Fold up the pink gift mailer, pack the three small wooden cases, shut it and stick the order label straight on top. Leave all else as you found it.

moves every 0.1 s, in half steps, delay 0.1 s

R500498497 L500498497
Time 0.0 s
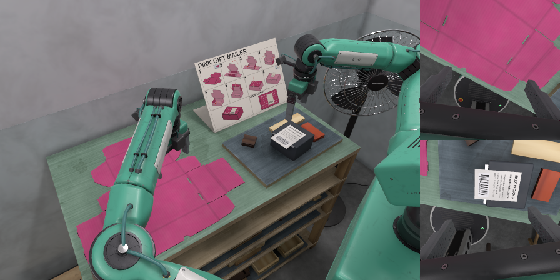C543 R568658452501600500559500580110e659619459 L467663399500600500559500580110e459621307

R500494497 L500494497
R501480496e497482500 L501482496e500486503
R501464496e497466500 L502464497e500468503
R501452496e496454502 L501450496e502458504
R502448497e494454501 L501448496e502456504
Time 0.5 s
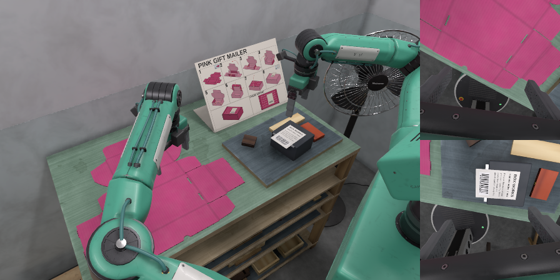C543 R568653452500600500559500580110e659616459 L467658399500600500559500580110e459617307

R501450498e496454499 L500452497e502458504
R500456497e497458500 L501458498e502462504
R500462497e496460502 L501462498e499466504
R500460497e496458502 L501458496e500462503
R501458496e497458500 L501458496e500462503
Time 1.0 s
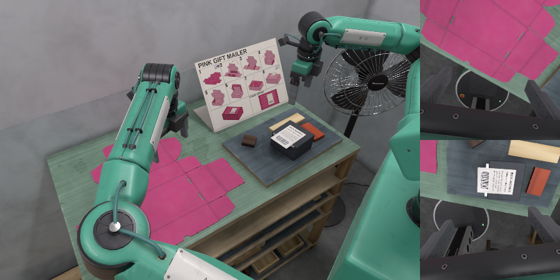C543 R568641453501600500559500580110e659604459 L467646399500600500559500580110e459605307

R501460496e497460500 L501462496e500464503
R502470497e499464502 L500472497e498468503
R501484498e499476502 L500484497
hold
hold
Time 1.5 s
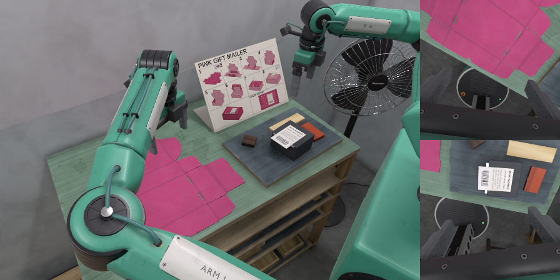C543 R568634452501600500559500580110e660595459 L467639399500600500560500580110e459596307

hold
hold
hold
B501506494
B504518482
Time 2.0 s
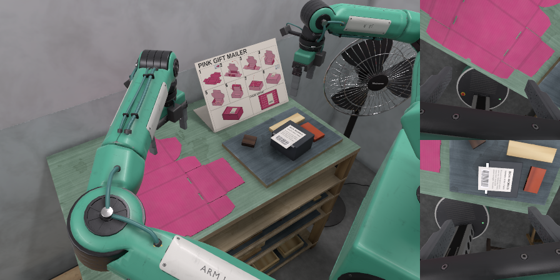C543 R568634452500600500560500580110e660595459 L467639399500600500560500580110e459596307

B507531469
B510542458
B512551449
B514558442
B514560439
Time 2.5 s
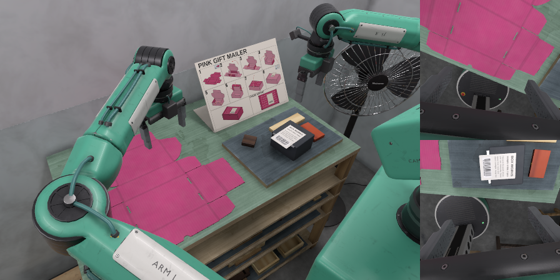C543 R572634442501600500571500571110e663594439 L464639403500600500571500571110e445596312

B514559440
B513554445
B512547452
B509538462
B505526474
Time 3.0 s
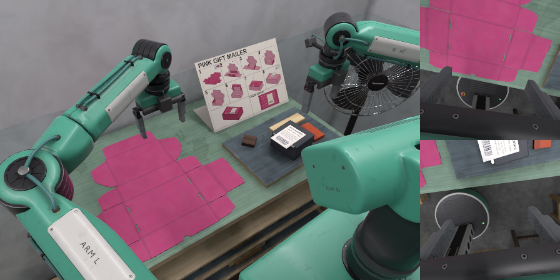C543 R575634427500600500584500555110e664595404 L462639411500600500584500555110e424596327

B502512487
hold
R506500500
hold
hold
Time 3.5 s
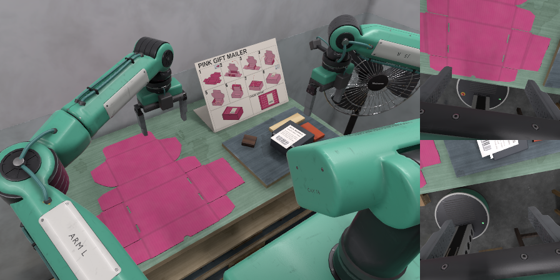C543 R577634425500600499585500552110e663595396 L463638413500600500585500552110e420596331

hold
hold
hold
hold
E505502
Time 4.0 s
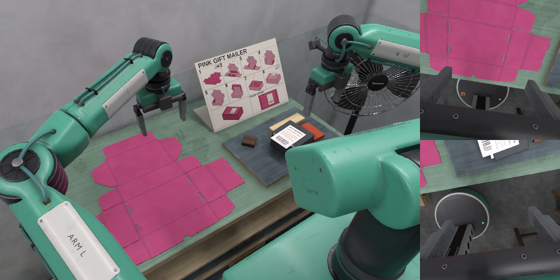C543 R576634424500600499585500552110e663595396 L462639413500600500585500552110e420596331

E522507
E542513
E552516
E540512
hold
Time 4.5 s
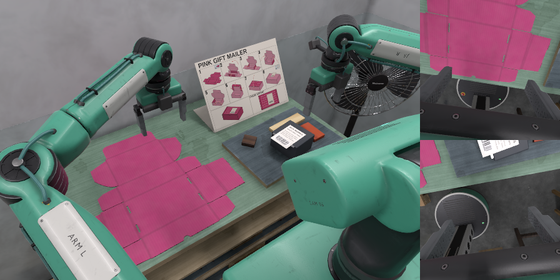C543 R576634424500600499585500552110e663595396 L462639413500600500585500552110e420596331

hold
hold
hold
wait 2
R460524474502520505493 L486526492507518499491
R420552450503538511486e467492528 L473552490514538496483
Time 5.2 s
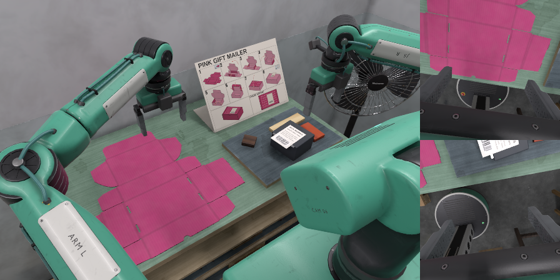C543 R576634425500600499585500552110e663595396 L462639413500600500585500552110e420596331

R401562438504544514500 L464566487516546495500
R400562440504546514494 L464564490518546496491
R405562440503546515500 L469562490518544496500
R406562438503546515493e422460536 L472562489516544495492e463548462
R405562440503546515500e403452537 L472562489516546495500
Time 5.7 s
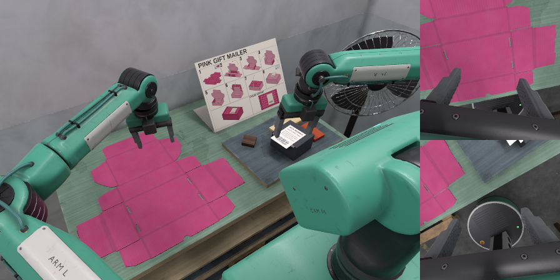C543 R552650411490599505598509515090e651590404 L454655411506599513599492515084e408609321

R403564439503546515493e386454539 L469562490518546496491
R403564439503546515500e371462538 L467564489518544496500
R405562440503546515494e355468534 L469564490516544495492
R405562440505546516500 L471562491516544495500
R405562440505546516493 L471560491518544496491
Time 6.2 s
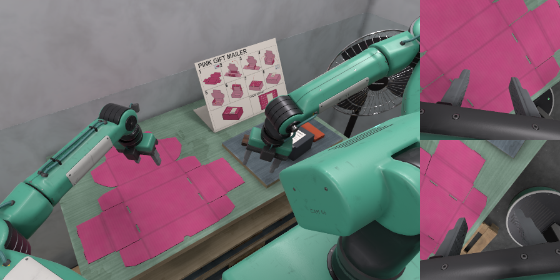C543 R527667395482597514594521473070e619578414 L446673409518596523595489471059e400622310

R407562441503546515500 L469562490518546496500
R407562441503546515493e327526501 L469562490518546496492
R406562443503544515500e329538488 L471562491518544496500
R406562443505544516493e336552480 L471562491517544498491
R408562442505546516500e347562473 L472562492517546498500
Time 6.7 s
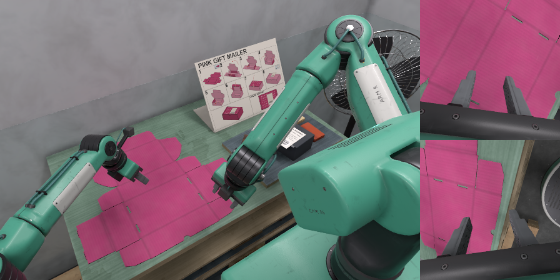C543 R502684380479594526571533438056e573581415 L437690407533590528574493433042e396637301

R416558446503542515500e364564462 L475558491515542497500
R446534465502526510500e421542474 L485536494510526498500
R482510486
hold
hold
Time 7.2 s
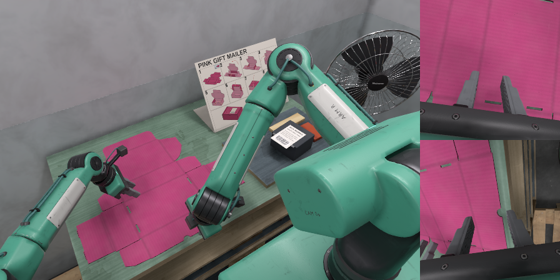C543 R484696369480592535548540422049e546593409 L431702405543586526552500415033e397645299

L501500498500500500500
L499500497
R502504496502500501500 L506514506
R506510494504500502500 L516542517
R509516491504500502500 L518556521500498500500
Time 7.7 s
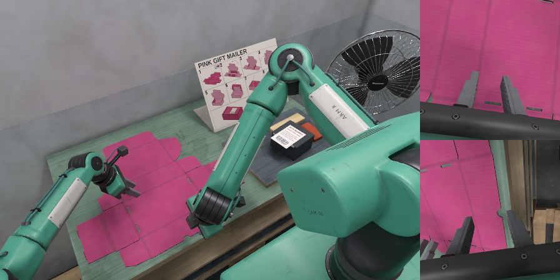C543 R484696369479591535548541422049e545593409 L432703405543586526552500415033e397646299

R509518491504500502500 L511548513e514520521
R510518490504500502500 L504534505
R508518489504500502500 L503522499
R508518489504500502500 L503518499
R509518491503500504500 L501520498
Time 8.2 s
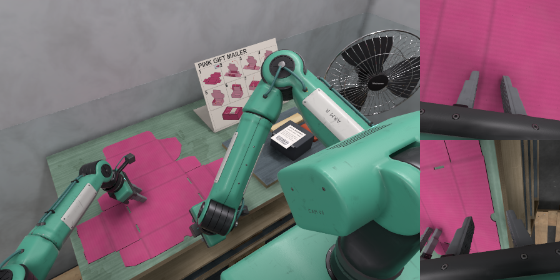C543 R486701367477590538547544423049e541596407 L434714409543586527553500415033e400651303

R507520490503498504500 L508524489
R506520492504500502500 L519526469
R506518492504500502500 L531526451
R507518490504500502500 L538526441
R508518489504500502500 L541528440e489502469
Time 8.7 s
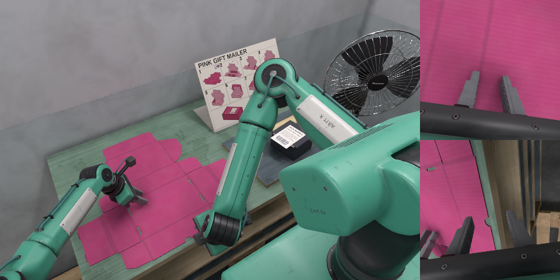C543 R488707364475588540546547425049e537601406 L436714405543586529553501415032e398651299

R507516490504500502500 L541528440
R508512493 L533528452
R505506496502500501500 L520528470
hold
L511526488
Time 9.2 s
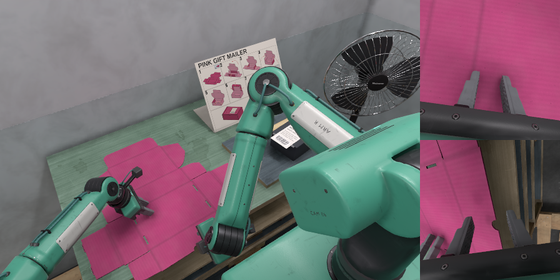C543 R489711362474587543545550426049e534605405 L442714395543586529553502415032e395650291

L511526488
R502498501
hold
R504498502
hold
hold
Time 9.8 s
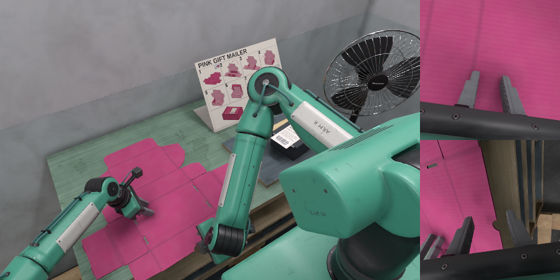C543 R489711362474587543545550426049e534605405 L442714395543586528553501415032e395650291

hold
R505510512500498500500 L510524490
R507524524500494500500e512506511 L510520490
R509530530500494500500
R507526529500496500500
R499516527
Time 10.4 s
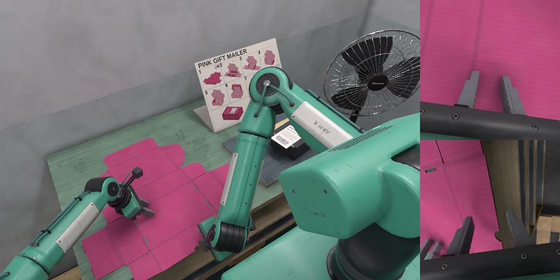C543 R490715366473587542548550428049e536606406 L443714395543586528553501415032e395650291

R491502525498498499500
R490478519487500491500
R492456514474500484500
R488446518469500481500
R482448525467500480500
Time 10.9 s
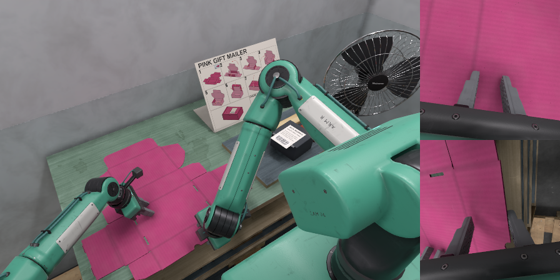C543 R489713372479592533552539424050e543602411 L443714395543586528553501415032e395650291

R477454535467500480500
R475462543469500481500
R476474553474502484500
R482484563480502487500
R487492570e521520516
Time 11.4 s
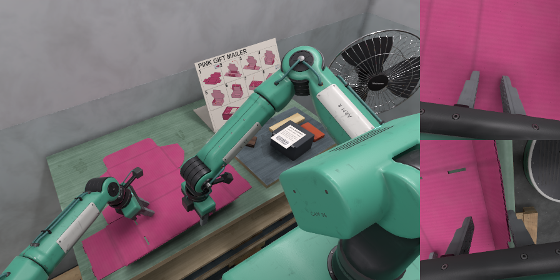C543 R484702381497600505556506417050e556599416 L443714395543586528553501415032e395650291

R490502570496500498500e515514510
R493512564
R495522561502500501500
R496526550
R499526536
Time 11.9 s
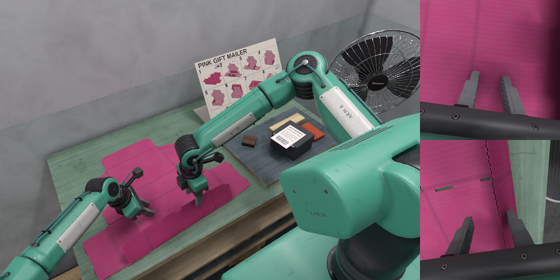C543 R481704398500600499556499417049e560604420 L443714395543586528553501415032e395650291

R500516521
R503506506
R506490485
R512476465503500499488
R522480455
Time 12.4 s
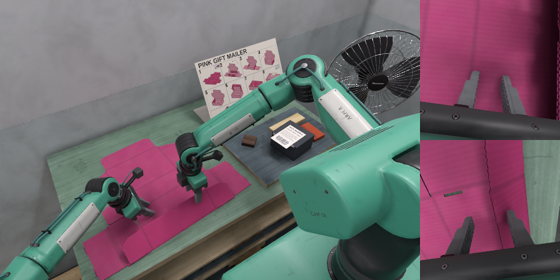C543 R481705401500600499556499417049e560606420 L443714394543586528553501415032e395650291

R532494456502500501483
R544506460
R547510466500500500478
R534510475e508494502
R521510486
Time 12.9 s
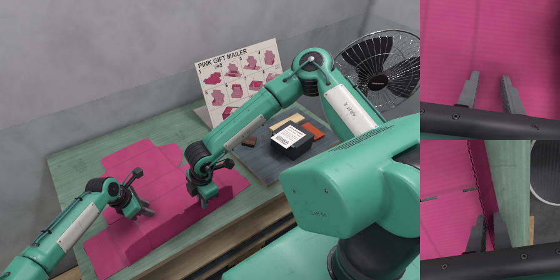C543 R489704390500600500556500417006e564602421 L443714394543586528553501415032e395650291

R512510495
R511510497
hold
hold
hold
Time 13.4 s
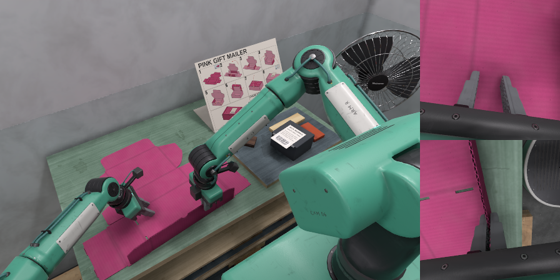C543 R491704388499600501557502418003e564600420 L443714394543586528553501415032e395650291

L488492464496500503500
L471468435495498504491
L468460424491488509500
L480472423482480513490
L488488425479476514500
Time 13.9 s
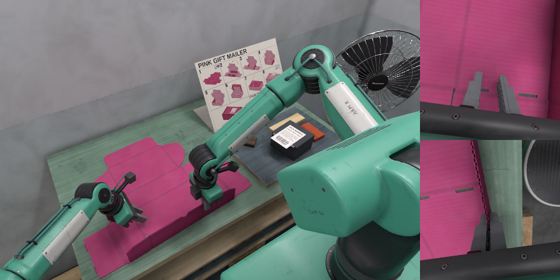C543 R491704388499600501556501417002e565600420 L438710384540588526556499417023e392646281

L489496431479474514493
L489502431479472514500
L491500432479472514495e494478472
L496500430482474513500
L503500431485472508500
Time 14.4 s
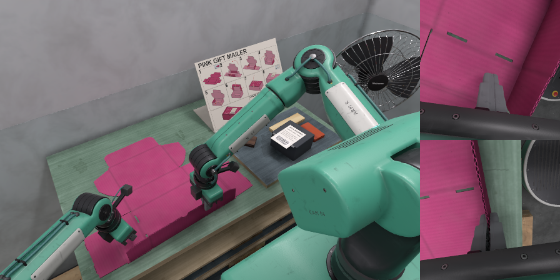C543 R491704388499600501556501417002e564600420 L435709364523596516576493435000e390639270

L514500435487472502500
L527498442492472498500
L540500451495472497500
L550500461495472497500
L561500476493470496500
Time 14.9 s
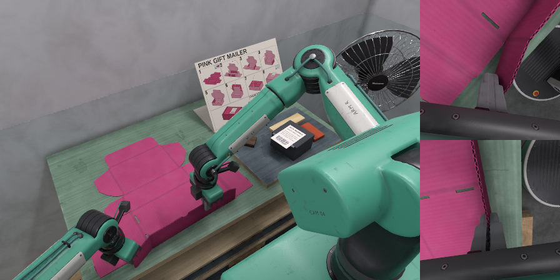C543 R491704388499600501556501417002e564600420 L439709348517598512590490458000e389638260

L564498491494470494500e500506530
L561498505496478495500
L552498512496488498500
L533498511498494499500
L506494501
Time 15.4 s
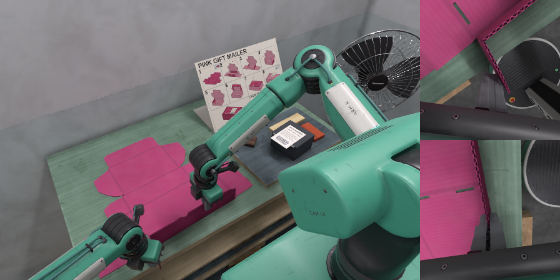C543 R491704388500600501556501417002e564600420 L454709346517598512597486479000e390640267

L461470484
L422444472500500500510
L401442486497494496500
R505510496 L393456509494486490515
R497508496496502500500 L392474533490480485500
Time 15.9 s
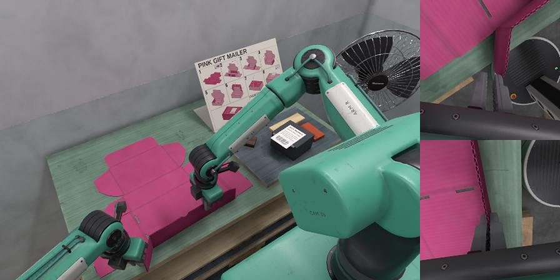C543 R491704388499600501556502417002e564600420 L441700343518598512597484482010e389635255

R489504494495504502500 L394484550486476484516e497492523
R481500492495504504500 L396490560483474484500e496496554
R479498493494502506500 L401494567483472484517e497502566
R479494493494502506500 L421498580481470485500e500508598
R481492492496502507500 L441502598474468489515e507508626
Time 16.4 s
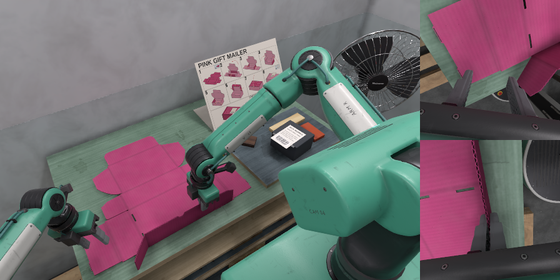C543 R488704388499600499554500416002e563601420 L412696357531595505595468507058e389633262

R482490495496502507500 L461508611471466491500
R484490496494502506500 L473512615470466493515
R484490496 L480510610472468492500
R485492494497500505500 L480510601474470493500
R489492494497500505500 L486508572481478497500
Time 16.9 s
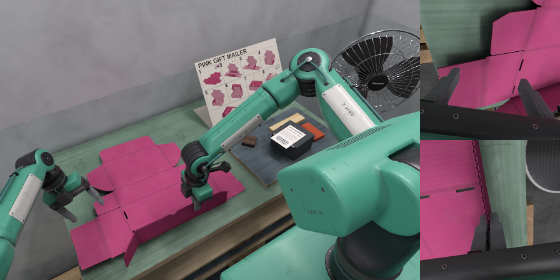C543 R483702387494600496552499415002e562602420 L400698385543590492583465543088e395636299

L498504533
L503500506498496504500
R500498496
hold
R502500501 L504502500
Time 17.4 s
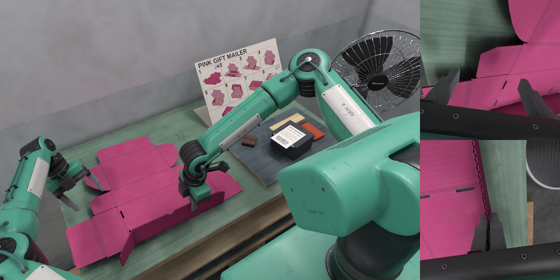C543 R481701386493600495552500415002e562602420 L398699395545588489577468555088e402638313

L514516503
L522534505e511516517
L526544507e514518516
L527542510
L533526515
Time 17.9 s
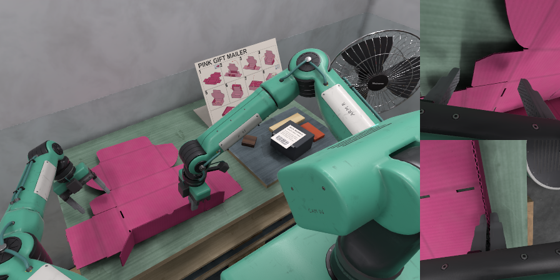C543 R481701386493600495552500415002e562602420 L401706396545589488578468554088e403640314

L538508518
R501506498501500498500 L527498512
R497514496506500494500 L512496504499500502473
R492518494506500494500 L507486499494502511500
R492516494506498494500 L510474498486504522460
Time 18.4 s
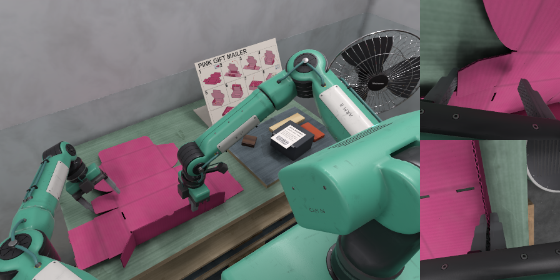C543 R481703386497600497552500414002e558602419 L407709399544589488578469554078e405642317

R497510496 L515470501482506529469
L516472504482506529460
L516478508485504524500
L518484509490504519500e522480535
L504490505e515482524
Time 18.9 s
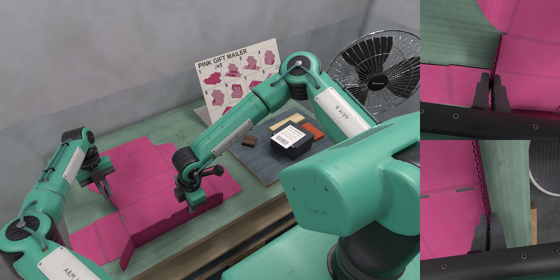C543 R479704386499600501552501415002e555603417 L411703400523594474585494553003e408635323

R506510497 L500494500497500505500e510494512
L498496499
L498496499
hold
hold
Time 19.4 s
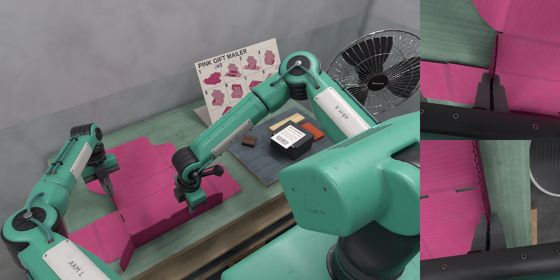C543 R479704386498600501552501415002e555602417 L412702401518594471585500552002e410633326

L506488489513498509506
L514480478526498516500
L520478467529500518500
L523484465529500518500
L526492464530502516500
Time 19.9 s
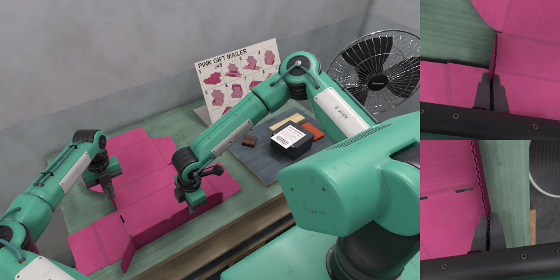C543 R479704385499600500554500416002e555603417 L414699396506599488585501553003e402629314

L529498463528502515500e470488434
L530504461526502514506
L532510461526504514500
L531516462527504512506
L530520464527504512500
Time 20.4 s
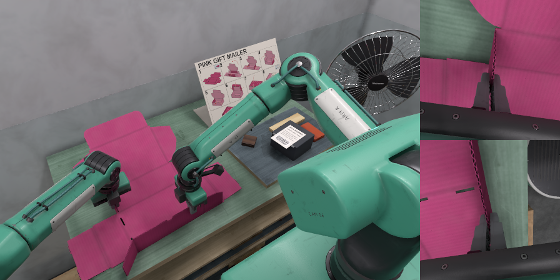C543 R480704385500600499554499416002e556603418 L419699388487598518584501554004e393626295

L529524468528504515500
L527530471528504515500
L522534476523504512500
L518538483518504509500
L513544493e501520498
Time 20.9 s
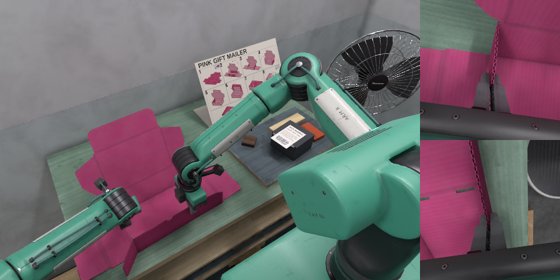C543 R480704385500600499554499416003e556603418 L423706381473587542585501553004e391632283

L506548501501502498500
L502540505
L501532503496502498500
L498524504
R502510501 L499524502
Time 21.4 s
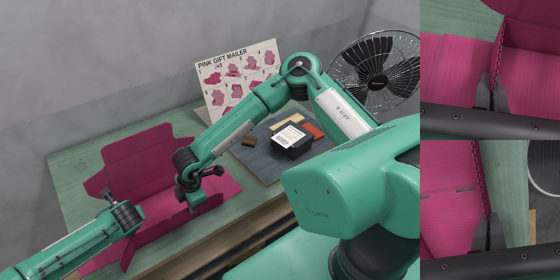C543 R480704385499600500552500415002e555603417 L424713381472585545585500553003e391636283

hold
L497520501495502497500
L497518501486500492500
L496518503478500486500
L496518503473502483500
